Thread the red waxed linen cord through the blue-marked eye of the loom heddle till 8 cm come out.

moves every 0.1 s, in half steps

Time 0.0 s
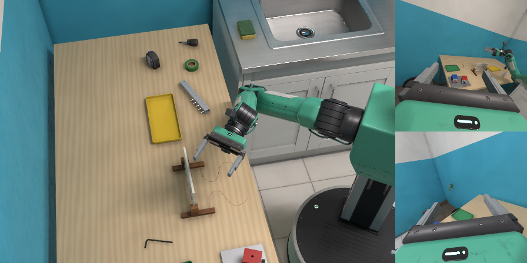C552 R506827470450508414414498550110e548881588 L620819381403507524524493597110e730885388

R504498502 L504498502
R504494502 L504496502
R502488500e498488498 L502488500e498490500
R502478500e498478500 L502478500e498480500
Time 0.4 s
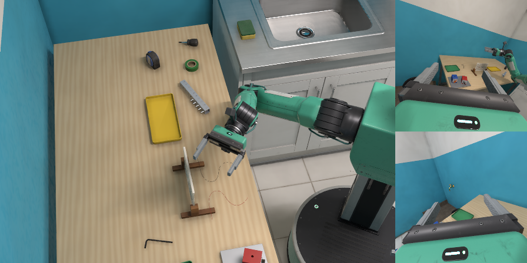C552 R506825470450508414414498550110e548880588 L620818381403508524524493597110e730885387

R504468502e500470500 L504470502e500472502
R504460502e500462500 L504464502e500464502
R504452500e498454498 L504454502e498456500
R504448500e494450498 L502446502e498450498
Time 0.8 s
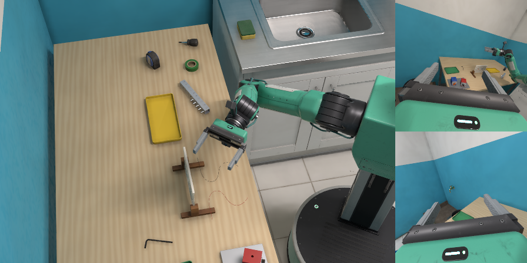C552 R506817470450508414414498550110e548872588 L620809381403508524524493597110e730877388

R502442502e490448495 L502442500e496448494
R502448502e492454498 L504450500e498454496
R504458502e498460498 L504460500e500462500
R504460502e500460500 L504460502e500462502
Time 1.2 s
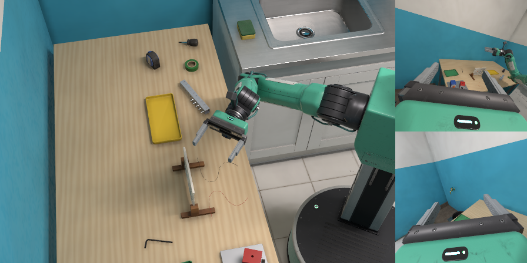C552 R506806470450508414414498550110e547862588 L620799381403508524524493597110e730866387

R504456502e498458500 L504456502e498460500
R502456500e498458498 L504458502e498460500
R502456500e498458498 L502458500e498460500
R504458502e500458500 L502458500e500460502
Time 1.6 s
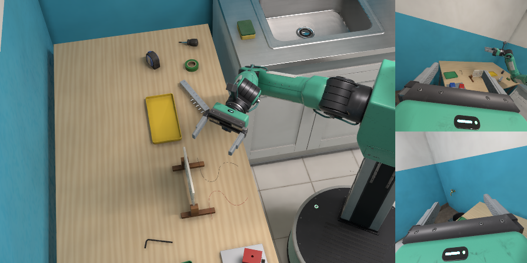C552 R506797470450508414414498550110e546853587 L620789381403508524524493597110e730857387

R504456502e500456500 L504456502e500458500
R504454502e498456500 L504456502e500458500
R504456502e498456500 L504458502e500460500
R504458500e498458500 L504458500e498460500
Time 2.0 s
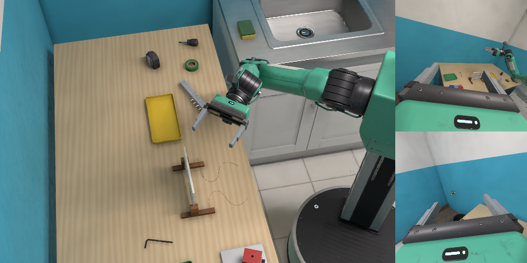C552 R506788470450508414414498550110e547844588 L620781381403508524524493597110e730848387

R502456500e496458498 L504456500e498460500
R502458502e498460500 L502458502e498460500
R504460502e500460500 L502460502e500462500
R504460502e500460500 L504460502e500462502
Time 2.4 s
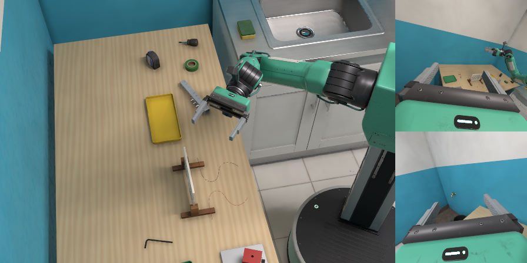C552 R506780470450508414414498550110e547835588 L619772381403508524524493597110e730839387

R504456502e498458498 L506458500e500460502
R504454502e498456498 L504456500e500458500
R504454500e496454500 L504456502e498458500
R504456500e498456500 L504458502e498460500
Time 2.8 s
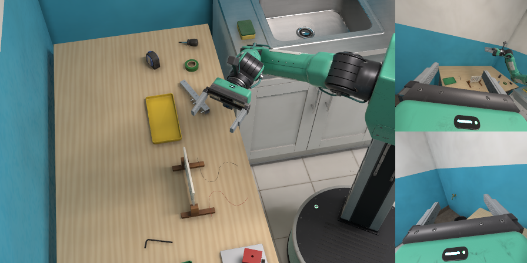C552 R506770470450508414414498550110e547826588 L620763381403508524524493597110e730830387

R504460502e502460500 L504462502e500462502
R504468502e508464502 L504468500e502466506
R504478502e504472502 L504478502e502476504
R504486502e500484500 L504486502e500488500
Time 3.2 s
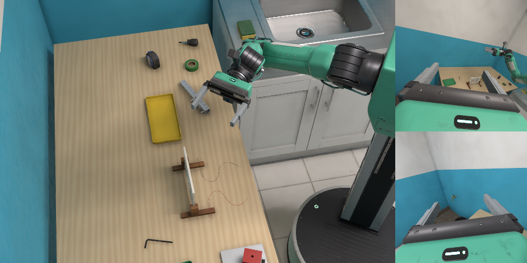C552 R506765470450508414414498550110e548819588 L620757381403508524524493597110e730823388

hold
L502496500
hold
R504496500
hold
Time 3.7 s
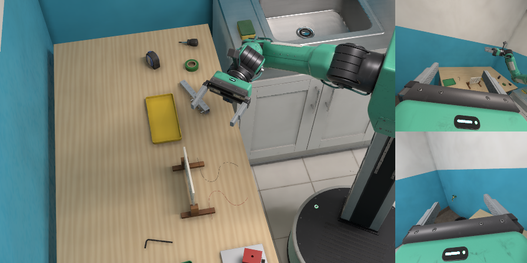C552 R506765470450508414414498550110e548818588 L620757381403508524524493597110e730823388

hold
R506502494504498500500
R509510481508494500500e483488491
R514518467514490501500e473484482
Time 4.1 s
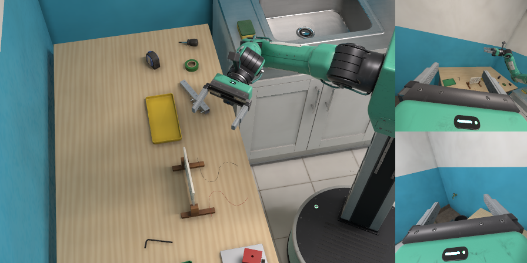C552 R507766468451511413413497548110e546817588 L620757381403508524524493597110e730823388

R521526455522486503500e463476478
R527536446528482504500e455464475
R534548440536478504500e448456469
R540556436542474507500e442446460
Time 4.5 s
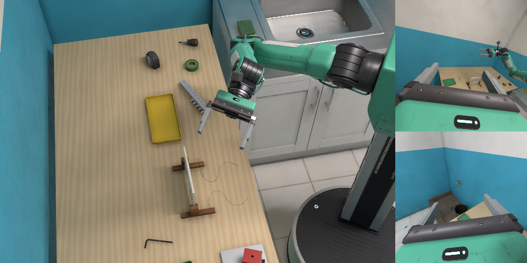C552 R513776455465531412407484532110e537811582 L620757381403508524524493597110e730823388

R544562441546470509500e442438458
R545570449551468511500e443428456
R546576461557466514500e445418455
R544578477561466516500e449408453
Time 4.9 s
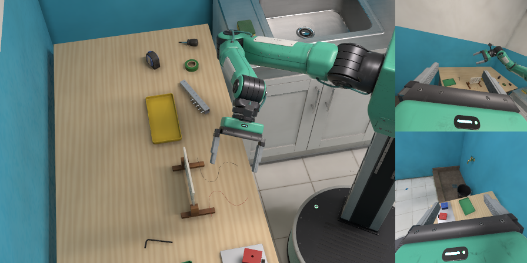C552 R522792444480562424405468498110e525796573 L620757381403508524524493597110e730823388

R537578492563464518500e455402449
R525576512565466518500e461394450
R514568531565468516500e471390452
R505558546567468514500e481392453
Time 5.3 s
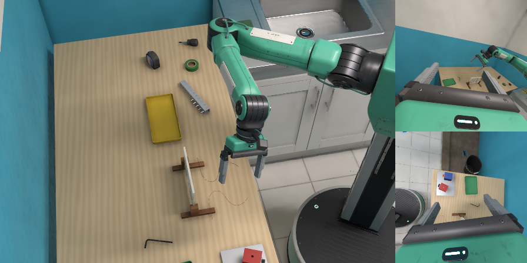C552 R526809448486590458415467459110e518775563 L620757381403508524524493597110e730823387

R494542560565472514500e489388455
R486530571563476512500e498386462
R477514577560480510500e506392466
R475502577554486507500e512398469
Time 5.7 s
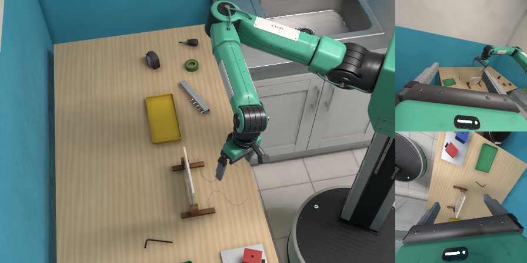C552 R521815463482598500427486433110e517754555 L620757381403508524524493597110e730823388

R475492575550490507500e516404471
R476484571544492505500e520414473
R480480563538494502500e519430477
R485478553530498502500e517442479
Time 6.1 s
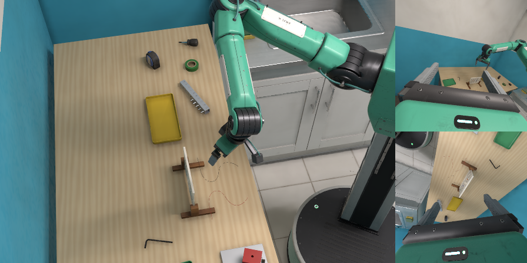C552 R516812477479593529430506428110e521737552 L620757381403508524524493597110e730823387

R490480539522500501500e513456483
R494484528516500499500e509470485
R499490516e505486488
R502496506504500500500
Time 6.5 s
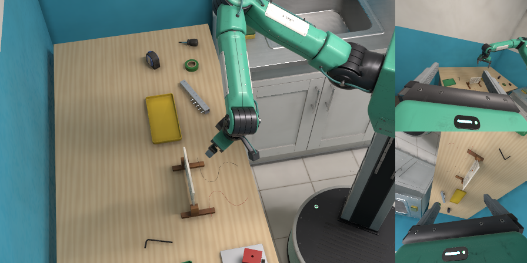C552 R514809482479590538430513429110e523730550 L620757381403508524524493597110e730823388

R502498502
hold
hold
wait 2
R506496502
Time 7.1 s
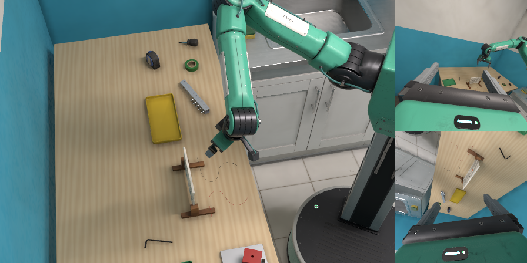C552 R514809482479590538430514429110e523730550 L620757381403508524524493597110e730823388

R508494504
hold
hold
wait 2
R506502502498500498500
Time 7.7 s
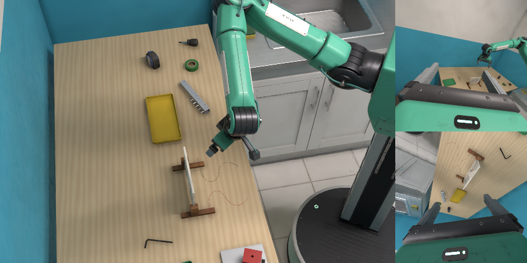C552 R514809483479590538430514429110e523730550 L620757381403508524524493597110e730823388

R510508503496498494500e500502502
R514516505495498488500e500504504
R518524505491500481500e502502508
R524530503487500477500e501508512
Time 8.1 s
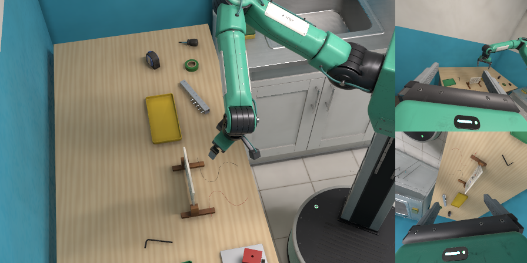C552 R517813483487593534432517428110e523731553 L620757381403508524524493597110e730823388

R530534502486498473500e499512516
R536540498482498469500e499518518
R540542494476500466500e501518522
R545544489472502464500e498524526
